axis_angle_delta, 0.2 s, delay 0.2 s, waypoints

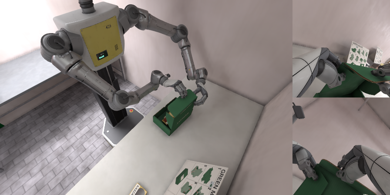R 569 195 1070, 83 -7 -56, 56 -4 83, 0, tips 17 44 133, 26 57 135, 6 58 135, -11 57 130. L 626 242 1004, -15 -91 -38, -99 16 0, 2, tips 18 -45 130, 24 -63 133, 7 -63 133, -11 -64 131. Base. Camera 786 -354 1723, -46 45 -77, 74 67 -5

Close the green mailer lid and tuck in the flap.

right position: 0.1 0.1 -0.1; rotation: 0.12 -0.94 0.31 0.8; gripper: 0.1; thumb: -0.2 3.1 -1.5; index: -0.3 -1.2 -0.5; middle: 0.0 -1.0 -0.5; ring: 0.0 -0.2 -0.1
left position: 0.2 -0.1 -0.1; rotation: -0.68 0.01 0.73 2.6; gripper: 0.0; thumb: -0.4 -2.1 -0.9; index: -0.2 1.7 -0.7; middle: -0.1 0.7 -0.3; ring: 0.0 0.3 0.0
base: 0.0 0.0 0.0
